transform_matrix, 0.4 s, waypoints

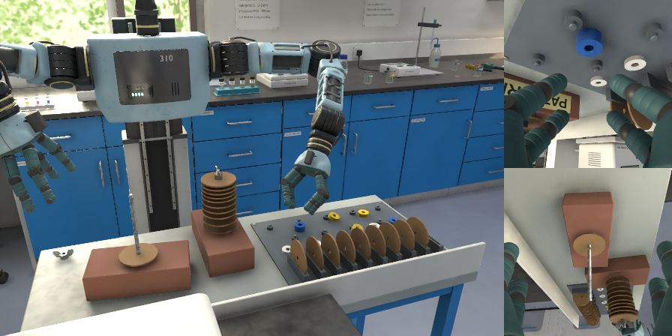R 522 -230 224, 7 37 -93, -99 17 0, 112, tips 19 -66 131, 19 66 131, -19 66 131, -19 -66 131. L 478 286 73, 40 -48 -78, 76 65 -1, 35, tips 19 25 131, 19 -25 131, -19 -25 131, -19 26 131. Base. Camera 1255 -88 534, -87 28 -39, 31 95 0
right matrix: -0.156 -0.985 0.068 0.522 -0.913 0.170 0.371 -0.230 -0.377 -0.004 -0.926 0.224; gripper: 0.112; thumb: 0.019 -0.066 0.131; index: 0.019 0.066 0.131; middle: -0.019 0.066 0.131; ring: -0.019 -0.066 0.131
left matrix: -0.509 0.764 0.397 0.478 0.593 0.645 -0.481 0.286 -0.624 -0.009 -0.781 0.073; gripper: 0.035; thumb: 0.019 0.025 0.131; index: 0.019 -0.025 0.131; middle: -0.019 -0.025 0.131; ring: -0.019 0.026 0.131
base: 0.000 0.000 0.000

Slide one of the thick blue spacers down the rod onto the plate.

right matrix: -0.156 -0.985 0.067 0.522 -0.913 0.170 0.370 -0.230 -0.376 -0.003 -0.926 0.224
left matrix: -0.509 0.763 0.399 0.483 0.601 0.647 -0.470 0.281 -0.616 0.000 -0.788 0.025; gripper: 0.034; ring: -0.019 0.025 0.130
